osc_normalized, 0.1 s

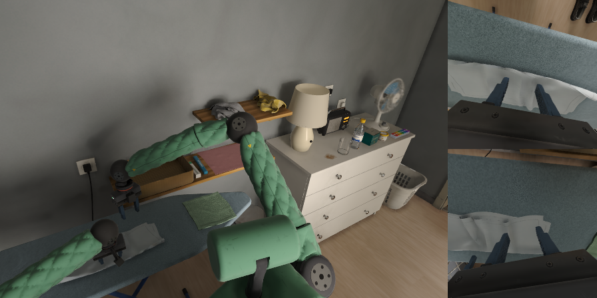R 700 171 80, -10 0 -99, 30 -95 -3, 55. L 554 290 29, 30 0 -95, 0 100 0, 55. Base. Camera -255 310 975, 72 -45 -53, -50 -86 4

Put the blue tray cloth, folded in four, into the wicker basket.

[0.000, 0.080, -0.030, -0.008, 0.001, -0.059, 0.00, 0.001, -0.001, -0.005, 0.000, 0.000, 0.000, -0.01, 0.000, 0.000, 0.000]
